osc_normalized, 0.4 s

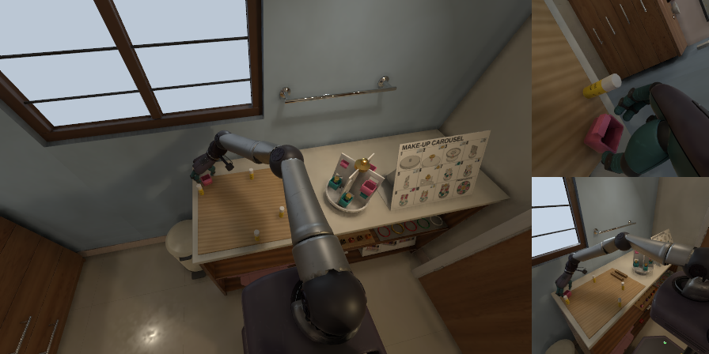R 684 293 55, 24 9 -97, -34 94 0, 52, tips 15 14 124, 24 81 125, 6 81 125, -10 40 65, -21 39 59. Base. Head -11 52. Camera 18 140 852, 60 -12 -79, -20 -98 0

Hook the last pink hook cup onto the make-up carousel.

[0.000, 0.001, -0.039, 0.000, 0.000, 0.000, 0.45, 0.003, 0.063, -0.005, 0.000, -0.045, 0.001, 0.000, -0.047, -0.005, 0.001, -0.002, -0.014, 0.000, -0.002, -0.011, 0.000, 0.000, 0.000, 0.000, 0.000]
